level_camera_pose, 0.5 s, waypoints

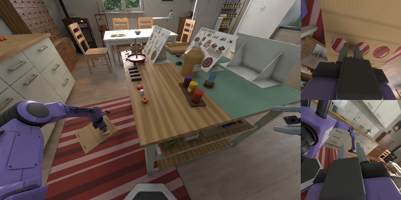R 291 179 127, -100 0 0, 0 -70 71, 34. L -366 715 412, 0 100 0, -71 0 70, 23. Base. Camera 1209, 0 69 72, 100 0 0
R573545282400500500500430571034 L409679353500600500429500570023 B500500500

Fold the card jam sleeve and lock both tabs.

R573533282 L409667353500600500429500570018
